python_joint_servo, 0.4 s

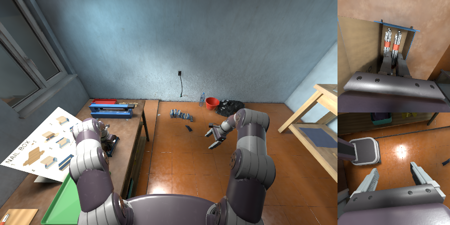R joints 21 53 15 75 29 52 45, 506 -265 117, -2 42 -91, 100 6 0, 88. L joints 32 71 10 59 3 42 144, 503 452 28, 0 -4 -100, -5 -100 4, 18. Torso joints 786. Base. Camera 27 3 846, 72 2 -69, 3 -100 0
right.servo_j([0.365, 0.922, 0.256, 1.303, 0.512, 0.912, 0.777])
right.gripper.move(0.088)
left.servo_j([0.551, 1.231, 0.171, 1.023, 0.047, 0.732, 2.506])
left.gripper.move(0.018)
torso.move(0.786)
base.move(0.000, 0.000, 0.000)

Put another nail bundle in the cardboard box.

left.servo_j([0.548, 1.200, 0.181, 1.049, 0.032, 0.713, 2.518])
left.gripper.move(0.033)
